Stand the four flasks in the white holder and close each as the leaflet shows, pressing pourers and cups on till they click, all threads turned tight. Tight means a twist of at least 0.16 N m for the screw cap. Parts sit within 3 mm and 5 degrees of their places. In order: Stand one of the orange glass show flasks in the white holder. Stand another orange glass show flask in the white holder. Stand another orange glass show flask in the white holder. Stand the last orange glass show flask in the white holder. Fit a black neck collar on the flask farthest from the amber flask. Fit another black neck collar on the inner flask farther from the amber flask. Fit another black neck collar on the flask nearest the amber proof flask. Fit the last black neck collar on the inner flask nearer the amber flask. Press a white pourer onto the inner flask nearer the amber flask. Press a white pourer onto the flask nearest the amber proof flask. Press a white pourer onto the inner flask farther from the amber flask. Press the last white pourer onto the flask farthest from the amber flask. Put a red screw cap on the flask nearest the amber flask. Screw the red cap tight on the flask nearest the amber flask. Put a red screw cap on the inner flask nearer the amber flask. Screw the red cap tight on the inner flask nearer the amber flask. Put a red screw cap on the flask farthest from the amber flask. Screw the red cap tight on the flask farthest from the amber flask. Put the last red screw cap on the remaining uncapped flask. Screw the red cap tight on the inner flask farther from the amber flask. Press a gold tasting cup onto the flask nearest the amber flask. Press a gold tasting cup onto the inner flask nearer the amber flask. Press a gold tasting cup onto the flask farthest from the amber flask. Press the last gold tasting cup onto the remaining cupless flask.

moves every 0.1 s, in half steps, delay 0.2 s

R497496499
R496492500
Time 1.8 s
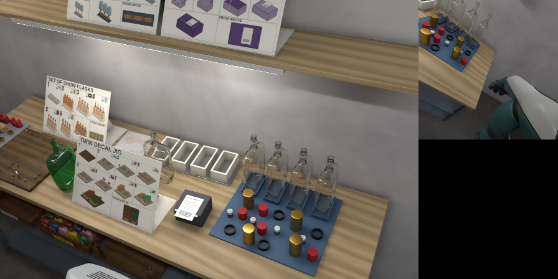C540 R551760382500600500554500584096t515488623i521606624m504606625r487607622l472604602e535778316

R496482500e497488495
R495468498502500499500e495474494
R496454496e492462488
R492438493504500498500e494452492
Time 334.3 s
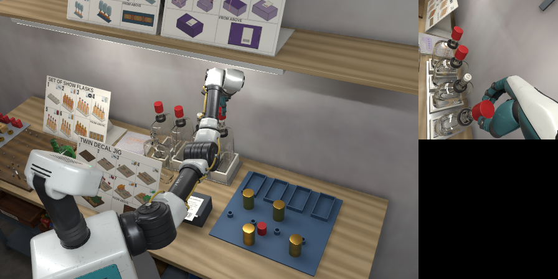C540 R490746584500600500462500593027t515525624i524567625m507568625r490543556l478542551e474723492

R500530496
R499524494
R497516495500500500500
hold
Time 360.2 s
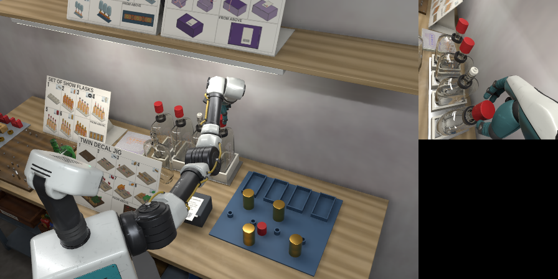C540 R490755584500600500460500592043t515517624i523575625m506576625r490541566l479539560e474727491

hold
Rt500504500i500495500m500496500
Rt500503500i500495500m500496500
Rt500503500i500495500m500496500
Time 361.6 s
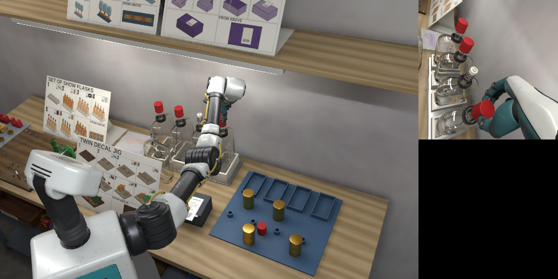C540 R491755584500600500460500592028t515525624i524567625m506568625r490540562l479539556e474727491

R499502494499552498500t502525492i498487496m500489496l500500498
R500502496499578498500t503528491i498485496m500487495r500501497l500501498
R498502497500590500500t504528491
R496502498500596500500i498486496l500501499
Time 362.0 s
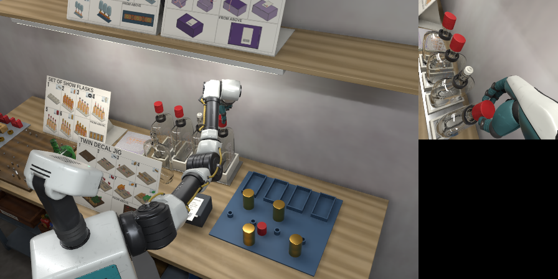C540 R491755584500600500481500598028t514525624i524567625m506568625r490540559l479539553e475732489

R496502498500598500500r499501499l500501499
R495502496500596500500
R497502495499598498500
R498502497499590498500t505528491r500501499l500501499
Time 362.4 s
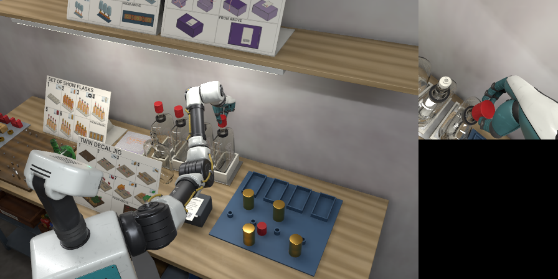C540 R491755584499600500552500585027t514525624i524566625m506568625r490542557l478541552e465739490

R497502495499572498500
R497502495499556498500
R499502494499548498500
R499502494500542500500
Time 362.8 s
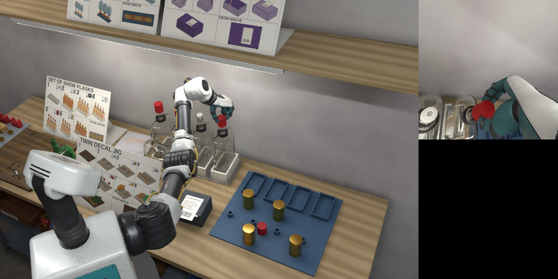C540 R491755584500600500585500552027t514525624i524566625m506568625r490542556l478542551e456732494

R497502495500528500500
hold
hold
hold
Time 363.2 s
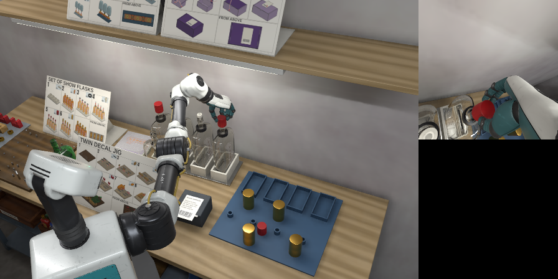C540 R491755584500600500595500530027t514525624i524566625m506568625r490542556l478542551e451720497

R499498494t504522494i498489497m499490497
R499496494t501507499i499496499m500497499
Rt500499500i500501500m500501500
R499496494500498500500t500497500i500503500m500503500
R499496494500484500500t500496500i500505500m500505500
R499496494500468500500t501494500i500509500m500508500r500500503l500498504
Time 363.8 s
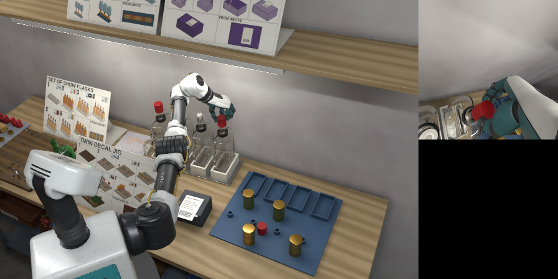C540 R491755584500600500595500530031t514523624i524567626m506569625r490542556l478542551e450719498

R499496494500458500500m500505500r500499504l500499503
R499494494500456500500t501498500i499504500m500502500r500498507l501498506
R497496495500444500500r500500504
R498496497500424500500r500500504l500500503
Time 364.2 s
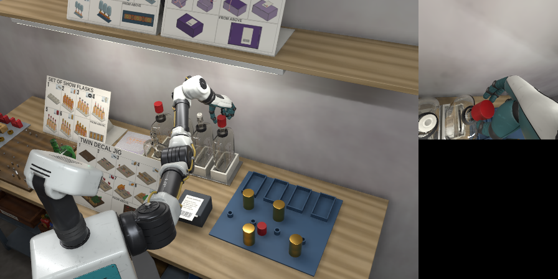C540 R491755584500600500587500550044t515517624i524576626m506576625r490542559l478540554e454729496

R498496497500410500500r500500502l500500502
R500494496501404502500r500500502
R500494496501404502500r500500502
R501494497501404502500l501500501
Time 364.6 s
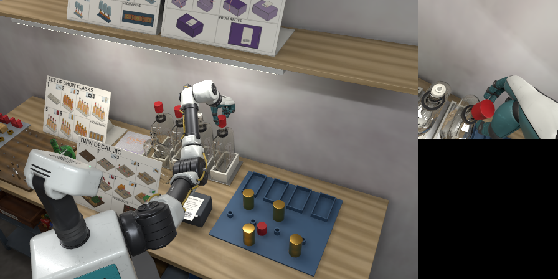C540 R490755584501600499549500587044t515517624i523576626m506576625r490541564l478539558e463739491

R499494498501408502500r500499501
R499494498501414502500
R498494497501428502500
R498494497501458502500
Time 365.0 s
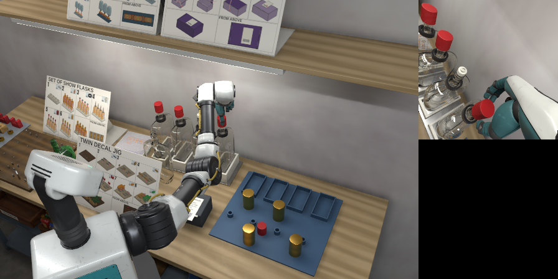C540 R491755584501600499486501599044t515517624i523576626m506576625r490541566l479539559e474736488

R497496495
hold
R499496494
Rt500502500i500497500m500498500
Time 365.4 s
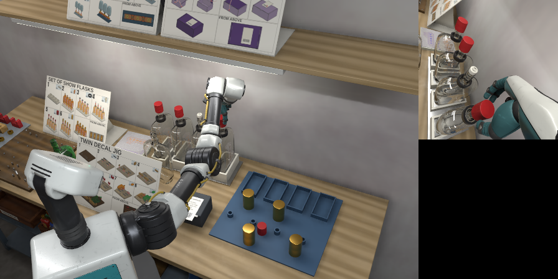C540 R491755584500600500461500592044t515517624i523576626m506576625r490540566l479539559e474727491

Rt500505500i500495500m500495500
R497496495i500495500
Rt500505500i500495500m500496500
Rt500504500i500495500m500496500
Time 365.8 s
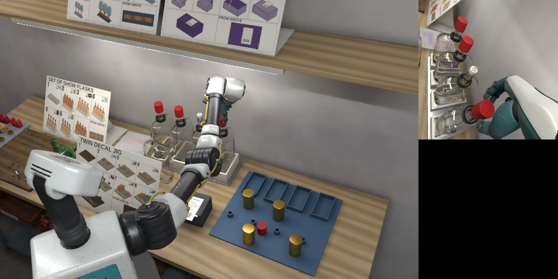C540 R491755584500600500461500592036t515521624i523572626m506572625r490540566l479539559e474728491

Rt500504500i500494500m500496500
Rt500501500i500499500m501500500
Rt501512497i499494498m500496498r500500499l500500499
Rt502523493i499489496m500491496r500500497l500500497
Rt502528490i498486495m499487495
Rt502527491r500500497
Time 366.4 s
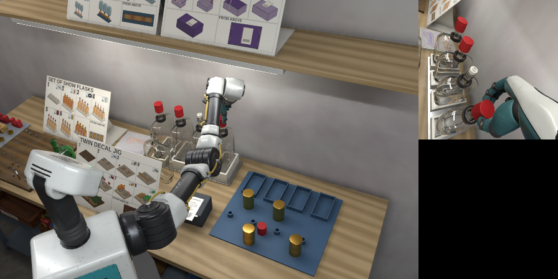C540 R491755584500600500461500592029t516524624i523568625m506569625r490540565l479539559e474728491

Ri498485496m499487496r500500497l501501498
Rl501501498
R500496496r500500497l501501498
R500500496t502527491l500500498
R500502496500524500500r500501497l500500498
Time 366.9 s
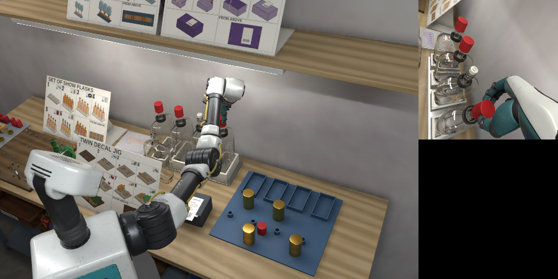C540 R491755584500600500461500592028t516525624i524568625m506568625r490540560l479540555e474728491

R497502495500556500500
R497502495500582500500r500501498l500501498
R498502497500592500500
R498502497500596500500
